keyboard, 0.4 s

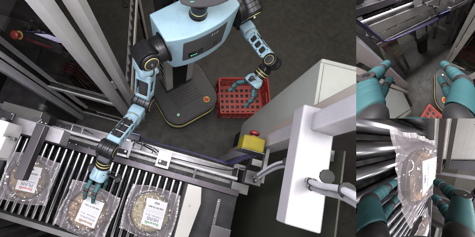R -339 1084 -58, -34 54 -77, -22 -84 -49, 68, tips 19 -42 131, 19 42 131, -19 42 131, -19 -42 131. L 319 1175 398, -58 57 -58, -63 14 77, 95, tips 18 56 131, 19 -56 131, -19 -56 131, -19 56 131. Camera 2010, 1 97 24, 100 -1 0

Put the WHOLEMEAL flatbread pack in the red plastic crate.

R> a5 r2 s20 k3 j1 x1 thumb 0 1 1
